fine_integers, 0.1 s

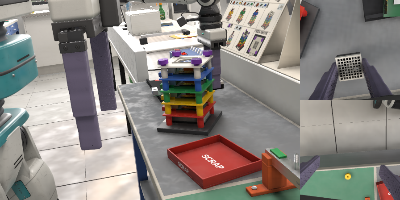R 403 -429 208, 0 0 -100, 0 100 0, 128. L 624 212 62, -1 0 -100, -21 98 0, 49. Base. Camera 510 -901 379, -7 95 -30, 99 4 -11
40320,-42888,20751,19,31414,-8,12800,62438,21155,6214,3338,-31158,-65,4902,0,0,0

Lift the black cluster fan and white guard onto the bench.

40315,-42894,20783,18,31413,-3,12800,62494,21155,2954,3464,-31211,-64,3908,1,-1,0
